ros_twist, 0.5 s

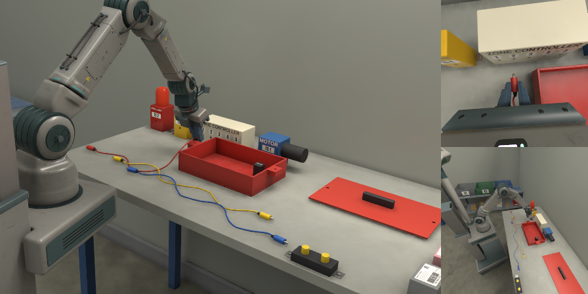R 658 -140 860, 40 -11 -91, -27 -96 -1, 14. Base. Camera -875 -801 1470, 87 33 -36, 37 -93 5

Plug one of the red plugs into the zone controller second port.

twist: {linear: {x: 0.010, y: -0.002, z: -0.019}, angular: {x: 0.00, y: 0.00, z: 0.01}}
gripper: {position: 0.000}
cmd_vel: {linear: {x: 0.000, y: 0.000}, angular: {z: 0.000}}
